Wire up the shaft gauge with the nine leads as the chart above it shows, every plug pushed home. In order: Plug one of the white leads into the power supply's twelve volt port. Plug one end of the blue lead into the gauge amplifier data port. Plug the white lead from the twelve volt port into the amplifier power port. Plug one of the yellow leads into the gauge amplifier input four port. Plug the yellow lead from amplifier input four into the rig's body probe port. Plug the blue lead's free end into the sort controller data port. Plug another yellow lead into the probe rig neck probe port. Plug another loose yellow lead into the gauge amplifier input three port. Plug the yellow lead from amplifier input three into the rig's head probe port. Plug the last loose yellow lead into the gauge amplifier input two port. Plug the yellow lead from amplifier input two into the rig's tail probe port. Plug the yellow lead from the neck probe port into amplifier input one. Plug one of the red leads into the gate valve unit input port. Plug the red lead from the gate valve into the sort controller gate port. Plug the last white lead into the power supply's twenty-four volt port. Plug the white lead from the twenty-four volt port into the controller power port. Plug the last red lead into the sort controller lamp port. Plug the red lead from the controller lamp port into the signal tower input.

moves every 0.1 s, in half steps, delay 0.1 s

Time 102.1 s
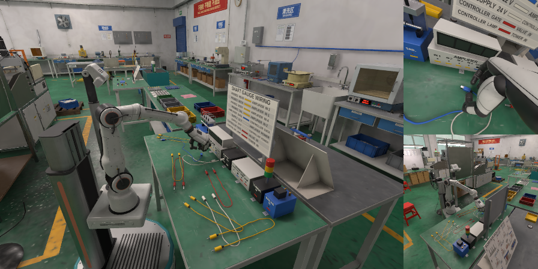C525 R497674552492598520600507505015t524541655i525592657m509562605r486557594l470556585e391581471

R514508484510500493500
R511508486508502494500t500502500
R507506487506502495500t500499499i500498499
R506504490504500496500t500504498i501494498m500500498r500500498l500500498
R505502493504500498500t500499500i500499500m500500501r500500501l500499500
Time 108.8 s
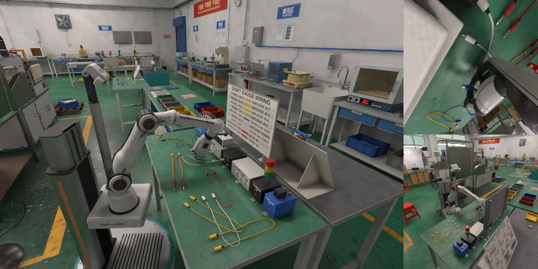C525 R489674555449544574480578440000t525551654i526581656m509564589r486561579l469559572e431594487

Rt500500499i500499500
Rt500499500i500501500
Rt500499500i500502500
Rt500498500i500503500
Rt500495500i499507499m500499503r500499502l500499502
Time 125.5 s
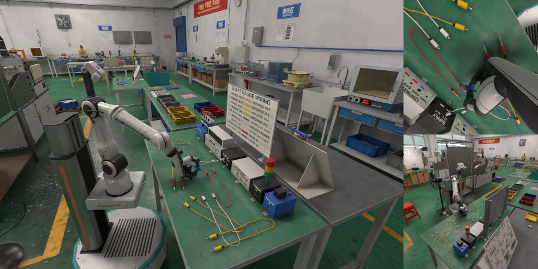C525 R495672494580536549476593471003t525549655i526581657m509564589r486561579l469560572e357582507

Rt500498500i500502500
Rt500495500i499505500m500500501r500500501l500500501
Rt500492500i499510499m500499507r500500504l500500504
Rt500494500m500499508r500497508l501497507
Rt500498500i500504500m500500508r500498505l501496508
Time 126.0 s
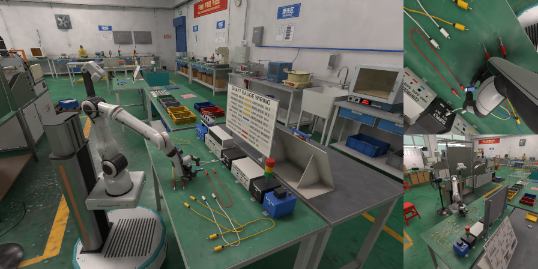C525 R496672494580536549476593471014t525541655i525591656m509563595r486560584l469559576e357582507

R497498499t500501500m499500508r500497508l501497506
R484492490i500499500m499499507r500498506l500500502
R470482479m500499506r500498505l501500503
R461476475r500500503
R461474475m500500502
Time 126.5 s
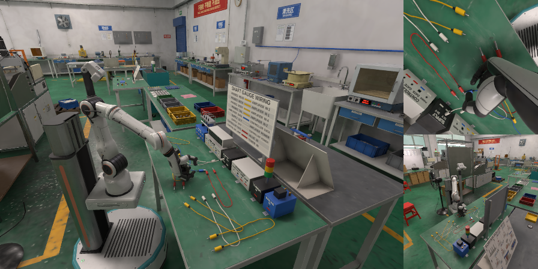C525 R491669491580536549476593471013t525542655i525591656m509562604r486557592l469556583e354583508

R474484484l500499501
R490494494
hold
hold
hold
R496486509496498502500t500501500i500499500
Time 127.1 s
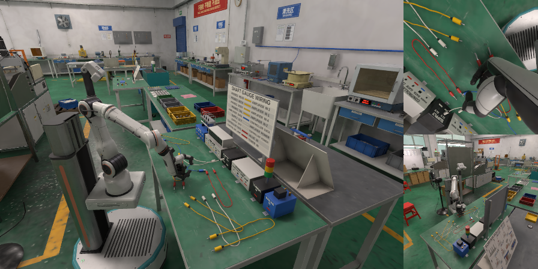C525 R486666488580536549476593471013t525542655i525591656m509562605r486557593l469555584e350584511

R489474519492496506500t500502499
R488476524483490515500t500506498i501494498m500500497r500500497l501501498
R491484527474484524500t500501500i500499500m500500501r499500500l501500500
R492490529470480529500t500505499i500495498m500500498r500500498l501500498
R492492529466480530500t499499501i499501501m500500502r500500502l500500502
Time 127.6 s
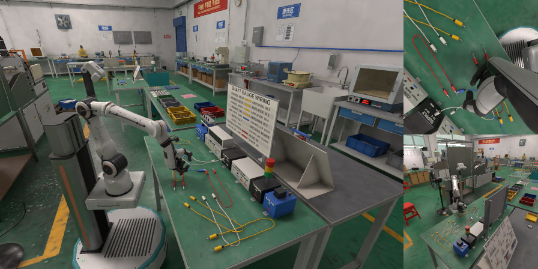C525 R483662495567556549466581452008t525546654i525588656m509562604r486557592l470555583e348584508

R493494530465480529500t500501499i500497499m500500499r500500501l500501500
R494496532467480528500t500498501i500501501m500500502l500500502
R493500530467482528500
R493502530464482527500
R494504532464482527500
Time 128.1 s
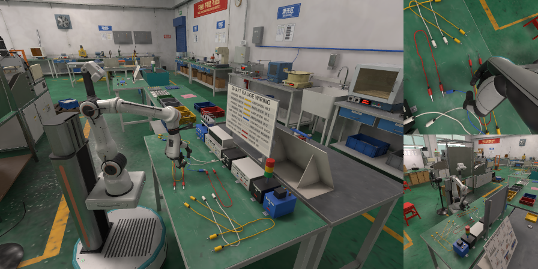C525 R479663502540585534459550424008t525546654i525588656m509561605r486557594l470555585e359582502

R495508534464482527500t500499500
R496516531463484525500
R496520527464486522500
R497522521468486521500
R499520516473490518500
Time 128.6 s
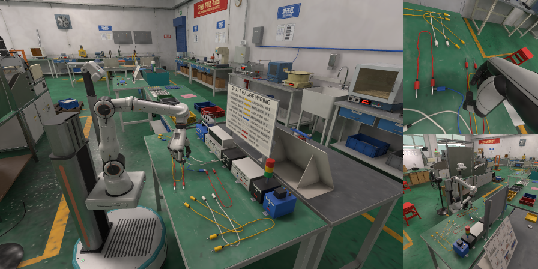C525 R476667508516598507465512407009t525545654i525588656m509561605r486557594l470555585e376582505

R499516512481494512500
R498512510487494509500
R497508504
hold
hold
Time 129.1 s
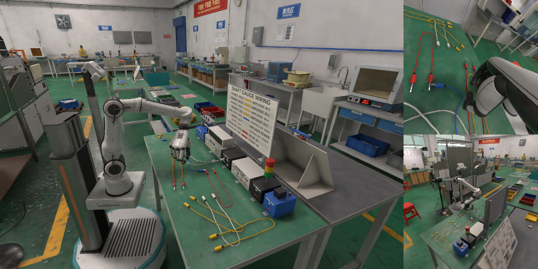C525 R476670510509600497468500405009t525545654i525588656m509561605r486557594l470555585e382582508

R497498499500500500500
hold
R501502497
R509512496500502500500
R516524492500504500500
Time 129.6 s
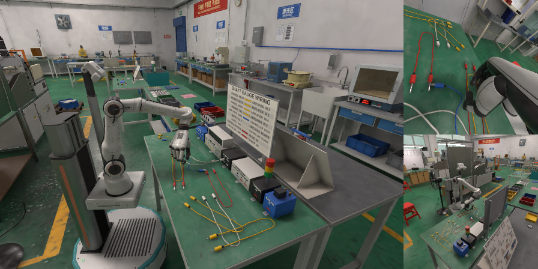C525 R476671509509600497468500405009t525545654i525588656m509561605r486557594l470555585e383583508

R523540488500508500500
R527548487500508500500
R520546490
R511536495
R503528496
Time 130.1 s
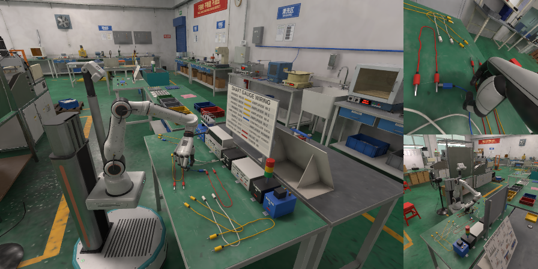C525 R482683507508600496463499407009t525545654i525588656m509561605r486557594l470555585e392585511

R499520498
R497512499
R499506498
R499504498
hold
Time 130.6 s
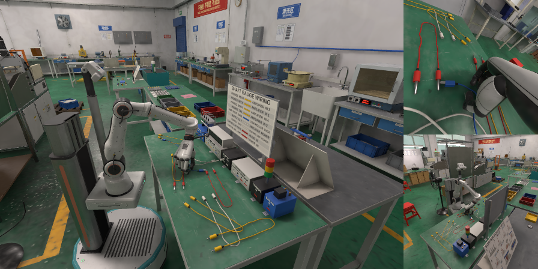C525 R482687507509600496463499407009t525545654i525588656m509561605r486557594l470555585e393585511

R497498499500502500500
hold
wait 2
R500500500
R500502500
R499502498
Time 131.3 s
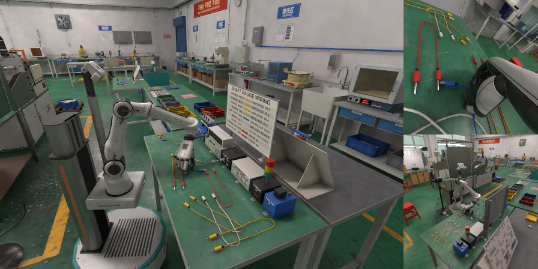C525 R482687507509600496462499407009t525545654i525588656m509561605r486557594l470555585e393585511

R499502498t500503500i500498500
Rt500505500i500496500
hold
R497502499i500496501
Rt499502501i500496501
Ri500496501
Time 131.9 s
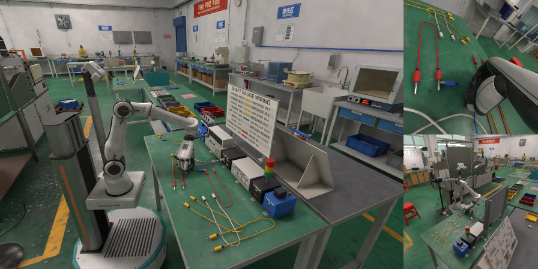C525 R482687507509600496462499407002t525550654i525585656m509561605r486557594l470555585e393585511

Rt500503500i501496500
Rt500503500i500495500
Rt500503500i500495500
Rt500503501i500496501
Rt500503500i500496500
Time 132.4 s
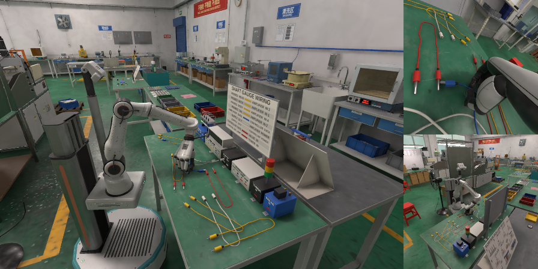C525 R482687507509600496462499407000t524554654i526578656m509561605r486557594l470555585e393585511

Rt500504500i500496500
R499502498t500504500i501495500
Rt500504500
Rt500501499i500499499
Rt501506497i501494497m500500498r500500498l501500498
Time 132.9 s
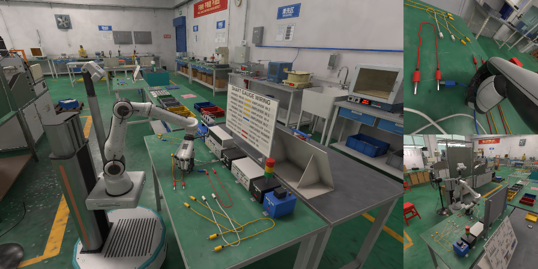C525 R482687507509600496462499407000t524555655i527575658m509561605r486557594l470555585e393585511

Rt502511494i502489494m500500495r500500496l501500496
Rt502515493i503486492r500500496
R499500498m500500495r500500496l501501496
Rm500500496r500500496l501501496
R499502498m500500496r500501496
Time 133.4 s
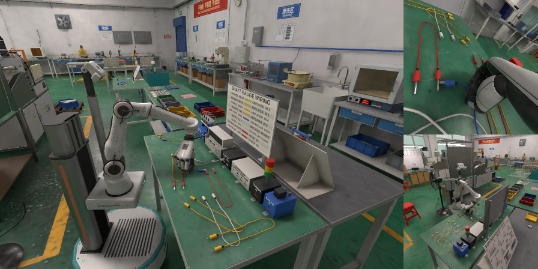C525 R482687507509600496462499407000t525558654i528573656m509562600r486557589l470556581e393585511

Rm500500496r500501496l500501497
Rm500500496r500501496l500501497
Rm500500496r500501496l500501497
Rm500500496r499501496l500501497
R499496498m500501497l500501497
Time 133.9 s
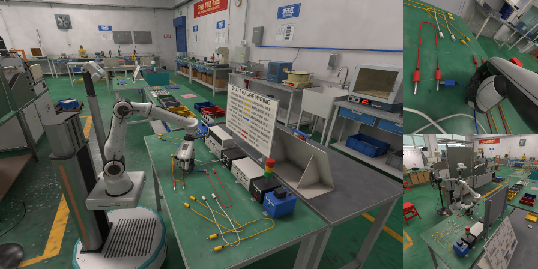C525 R482687507509600496462499407000t525558654i528573656m509562593r486558582l470558575e393585511

R497480499m500501497r499502498l500501498
R497460499m500502498l500501499
R495436498r500502499
R495420498r500502499
R497414504501498502500
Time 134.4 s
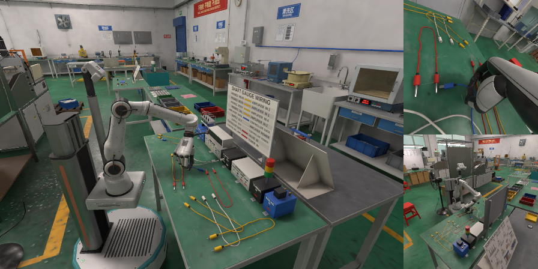C525 R482679507509600496462500407000t525558654i528573656m509564589r486560580l469559572e390584510

R500416513502498504500
R506434535502498504500
R513454558500498504500
R520474575500498504500
R520492580502498504500
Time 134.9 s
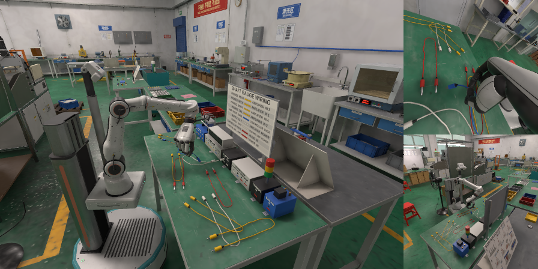C525 R483659516506600497464500407000t525558654i528573656m509564589r486561579l469559572e392585513

R521500581502498504500
R522500583502498504500
R520500584504498503500
R518498580
R516498568503498501500
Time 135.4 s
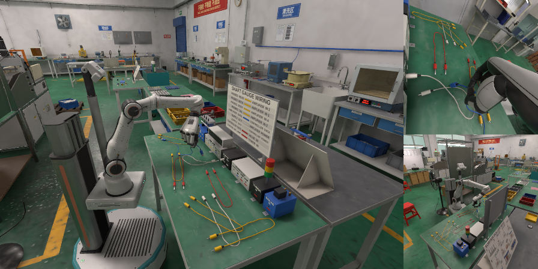C525 R489658537503600498466499406000t525558654i528573656m509564589r486561579l469559572e402590521

R514500555
R509500540
R506498526
R504496516t501511494i501490494
R503498510t501510495i501491495
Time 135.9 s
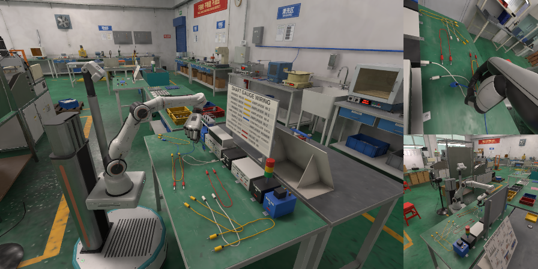C525 R492658551502600498466499406000t525557654i528573656m509564589r486561579l469559572e410596529

R500498504t500506497i500495497m500500499r500501499l500500499
hold
hold
Rl501500500
Rm500500501
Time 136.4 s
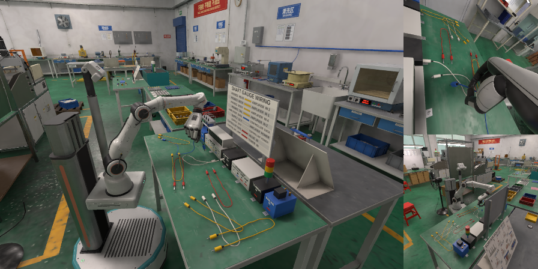C525 R493658552503600499466500406000t525557654i527574656m509564588r486562579l468559571e410596530

hold
hold
R496496497r499500500
hold
R498498496
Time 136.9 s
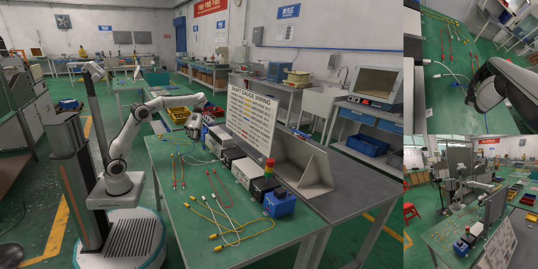C525 R493658552503600499466500406000t525557654i527574656m509564589r486562579l469560572e410596530

hold
hold
hold
R489498479500506500500
R481500458500514500500
R476502438502528499500
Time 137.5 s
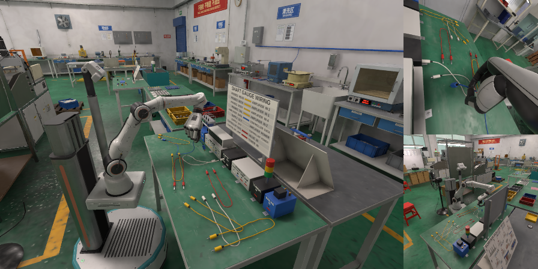C525 R491658549503600498463500407000t525557654i527574656m509564589r485562579l468560572e409594527

R469504426500540500500t501507497i501493497
R469506417498546501500t501508496i502492496
R473508415499546503500t501510495i502491495
R480512416501546502500t501511494i502490494
R486514418499544503500t501512493i501488493
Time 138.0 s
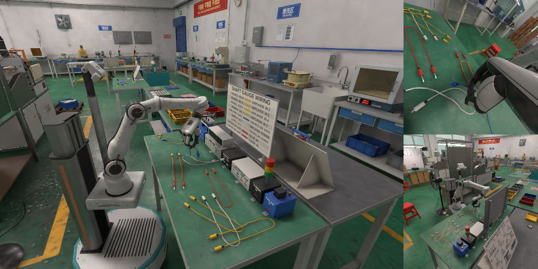C525 R485660529503600498432501427000t525557655i527573656m509564589r485562579l468560572e406591517

R489514429499530503500t502513493
R494512443498512501500t502513493
R496508457498504501500
R497506472
R497504481t501511494i502490494
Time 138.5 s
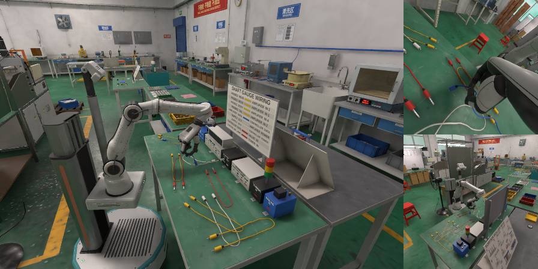C525 R483663514502600498419500441000t525558654i527573656m509564589r485562579l468560572e406590512

R497502486t501507497i501493497m500500499
Rt501506497i501495497
R498498496
hold
Rm500500501
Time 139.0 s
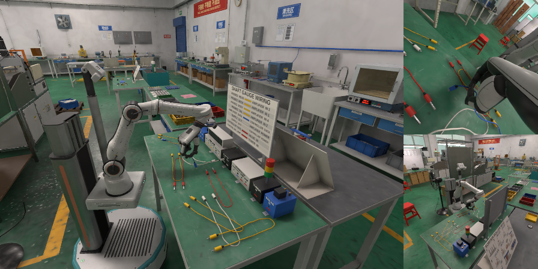C525 R483664511501600497419499441000t524557655i527574656m509564588r485562579l468560572e405590512

hold
hold
R503508501
R507518505
R513524513
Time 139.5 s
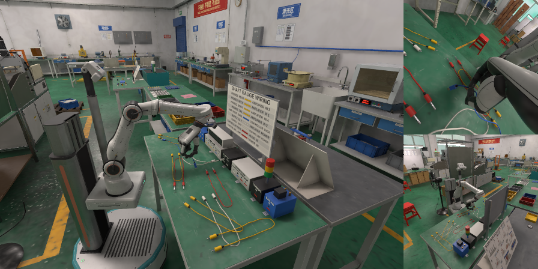C525 R483665511501600497419499441000t524557655i527574656m509564589r485562579l468560572e407590512

R519526520
R521526523i501494497
R518526527503500501500t501508496i501492496
R511526526505500502500t501509495i502491495
R503532523505500502500t501511495i502490495
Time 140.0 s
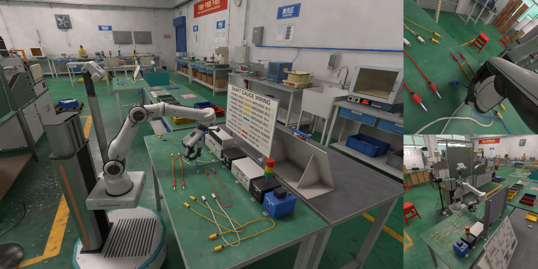C525 R488673518500600498419499441000t524557655i527574656m509564589r485562579l468560572e414594516

R497534517505498502500t501512494i502489494
R493534513505498502500t502513493i502488493
R490532507504500500500
R490526503504500500500
R490516498
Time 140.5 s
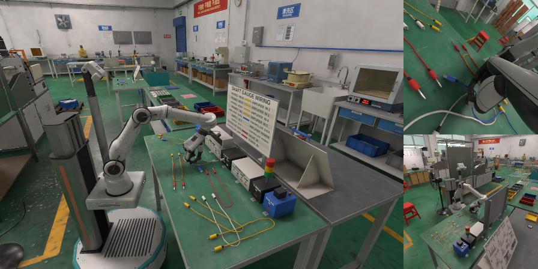C525 R487683522498600501419499441000t524558654i527573656m509564589r485562579l468560572e415595517

R494510496503500501500
R496504497t501511494i502489494
Rt501507496i501493496
Rt501506497i501495497
hold
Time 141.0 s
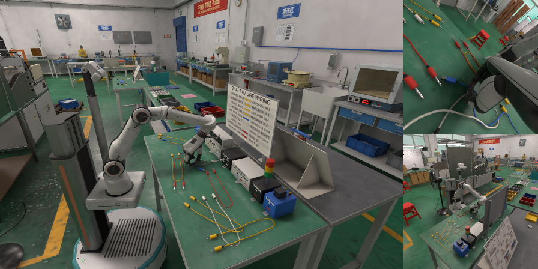C525 R486685522497600503419499441000t524557655i527573656m509564589r485562579l468560572e415595516

Rt501506497
Rt500501498i500499498m500500503r500499502l501499502
Rt500493500i499508500m500499506r501497508l502497507
Rt500488500i498514500m500498513r501495510l501497511
Rt500488501i498513501m500499508r500497511l501498506
